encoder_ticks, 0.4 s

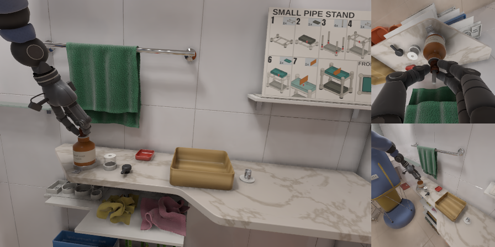R joints 134 4 -102 133 -50 -3 83, 475 233 141, 31 36 -88, -76 65 0, 13, tips 0 -17 176, 15 19 177, -15 17 178. Torso joints 447. Camera 702 -460 345, 17 95 -25, 98 -16 7
3568,2098,882,3560,1484,2018,2997,13,0,-17,176,15,19,177,-15,17,178,447

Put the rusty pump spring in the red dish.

3578,2105,894,3557,1479,2037,2997,0,0,-14,174,15,15,176,-15,15,177,447
